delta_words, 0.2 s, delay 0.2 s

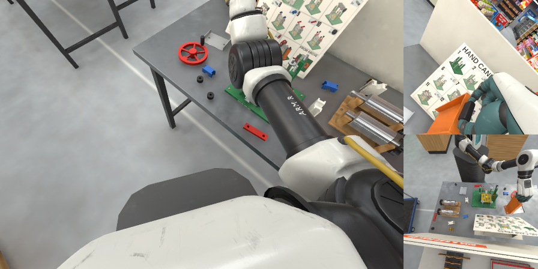R 179 256 639, 7 99 9, 47 -11 87, 17, tips 17 25 124, 15 70 125, 7 45 63, -10 43 56, -22 42 51. Base. Camera 550, 2 91 40, 100 -2 0

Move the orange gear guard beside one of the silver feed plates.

R left 13 down 14 near 2 tipnear 1 cw 4 tipleft 1 close 15t500522493i503477493m500500501r500500500l501499501 B500500500
